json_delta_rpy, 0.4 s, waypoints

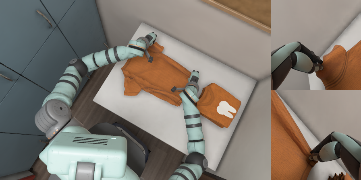R 643 -58 29, 32 6 -95, 92 23 32, 0, tips 11 31 106, 14 43 106, 4 41 105. L 638 219 81, 21 4 -98, -97 -10 -22, 0, tips 12 -31 105, 19 -41 105, 3 -40 105. Base. Camera 190 -46 1146, 18 15 -97, 64 -76 0

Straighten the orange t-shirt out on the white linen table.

{"right": {"position": {"x": -9.0, "y": -1.6, "z": 2.0}, "rotation": {"roll": 0.9, "pitch": -4.8, "yaw": 0.0}, "thumb": {"thumb_x": 3.4, "thumb_y": 23.1, "thumb_z": -8.1}, "index": {"index_x": 2.1, "index_y": -12.1, "index_z": -4.9}, "middle": {"middle_x": 0.3, "middle_y": -4.7, "middle_z": -3.2}}, "left": {"position": {"x": -35.2, "y": -7.1, "z": 10.9}, "rotation": {"roll": -0.1, "pitch": 0.3, "yaw": 0.0}, "thumb": {"thumb_x": 2.9, "thumb_y": -20.3, "thumb_z": -7.7}, "index": {"index_x": -2.6, "index_y": 12.7, "index_z": -5.9}, "middle": {"middle_x": 0.4, "middle_y": 5.2, "middle_z": -3.0}}, "base": {"forward": -0.3, "left": 0.0, "turn_left": 0.0}}
